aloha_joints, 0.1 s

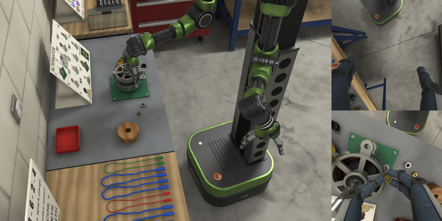R joints -9 7 82 -37 -86 -95, 516 -213 137, -2 5 -100, -25 97 6, 7, tips 0 -13 144, 12 11 146, -12 12 146. L joints 52 -14 124 -42 -106 -101, 199 481 256, 0 0 -100, -81 59 0, 126, tips 0 75 145, 12 -74 147, -12 -74 147. Torso joints 832. Base. Camera 798 1129 1439, -20 -62 -76, -94 34 -3
[0.899, -0.250, 2.162, -0.730, -1.857, -1.764, 1.00, 0.000, 0.075, 0.145, 0.012, -0.074, 0.147, -0.012, -0.074, 0.147, -0.153, 0.124, 1.435, -0.641, -1.502, -1.651, 0.06, 0.000, -0.013, 0.144, 0.012, 0.011, 0.146, -0.012, 0.012, 0.146, 0.832, 0.000, 0.000, 0.000]

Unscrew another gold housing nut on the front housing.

[0.900, -0.250, 2.162, -0.730, -1.856, -1.764, 1.00, 0.000, 0.075, 0.145, 0.012, -0.074, 0.147, -0.012, -0.074, 0.147, -0.121, 0.031, 1.547, -0.502, -1.145, -2.217, 0.00, 0.000, -0.002, 0.140, 0.012, 0.003, 0.143, -0.012, 0.006, 0.143, 0.832, 0.000, 0.000, 0.000]
